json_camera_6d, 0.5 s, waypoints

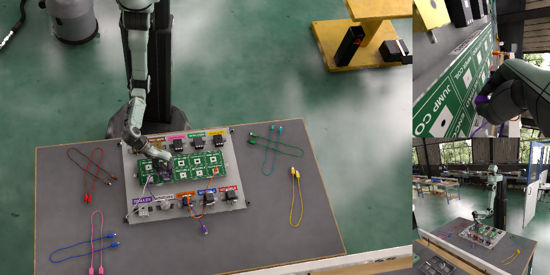R -199 181 2057, 11 95 30, 98 -15 12, 0, tips 14 51 146, 20 81 152, 9 54 76, -14 51 68. Base. Camera 2754, 8 -48 -87
{"arm": {"position": [-0.199, 0.181, 2.057], "rotation": [-0.160, -0.282, 0.946, 0.981, -0.152, 0.121], "gripper": 0.000, "thumb": [0.014, 0.051, 0.146], "index": [0.020, 0.081, 0.152], "middle": [0.009, 0.054, 0.076], "ring": [-0.014, 0.051, 0.068]}, "base": [0.000, 0.000, 0.000]}

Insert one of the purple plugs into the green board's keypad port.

{"arm": {"position": [-0.204, 0.183, 2.057], "rotation": [-0.177, -0.300, 0.938, 0.980, -0.138, 0.141], "gripper": 0.000, "thumb": [0.013, 0.051, 0.146], "index": [0.020, 0.080, 0.152], "middle": [0.009, 0.054, 0.076], "ring": [-0.014, 0.051, 0.068]}, "base": [0.000, 0.000, 0.000]}
